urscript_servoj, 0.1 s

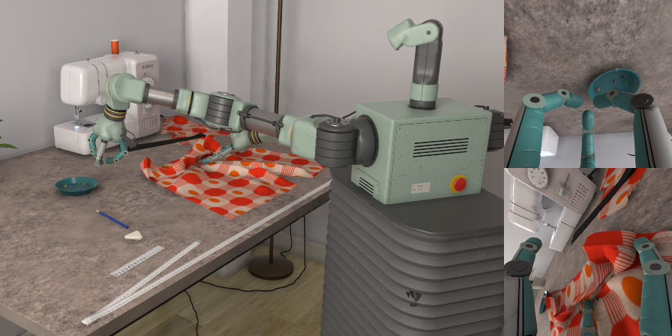R joints 77 -22 -88 38 -153 21 42, 673 344 50, 64 70 -31, -21 -23 -95, 142, tips 0 -82 147, 71 41 147, -71 41 147. L joints 91 25 75 53 76 103 47, 500 721 74, 23 25 -94, -90 41 -11, 18, tips 0 17 132, 15 -8 133, -15 -8 132. Torso joints 153. Camera -1222 874 655, 89 -31 -33, -33 -95 2
servoj([1.3432, -0.3896, -1.5281, 0.6656, -2.6752, 0.3665, 0.7314]) # right
rq_move(0) # right
set_thumb([0.000, -0.082, 0.147]) # right
set_index([0.071, 0.041, 0.147]) # right
set_middle([-0.071, 0.041, 0.147]) # right
servoj([1.5969, 0.4425, 1.3071, 0.9299, 1.3195, 1.7898, 0.8222]) # left
rq_move(223) # left
set_thumb([0.000, 0.017, 0.132]) # left
set_index([0.015, -0.008, 0.133]) # left
set_middle([-0.015, -0.008, 0.132]) # left
set_torso([0.153])

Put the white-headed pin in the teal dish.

servoj([1.3338, -0.3956, -1.5374, 0.6487, -2.6628, 0.3553, 0.7238]) # right
set_index([0.071, 0.048, 0.145]) # right
set_middle([-0.075, 0.054, 0.142]) # right
servoj([1.6241, 0.2773, 1.3667, 1.1084, 1.1523, 1.8903, 0.6166]) # left
rq_move(222) # left
set_middle([-0.015, -0.009, 0.132]) # left
set_torso([0.154])
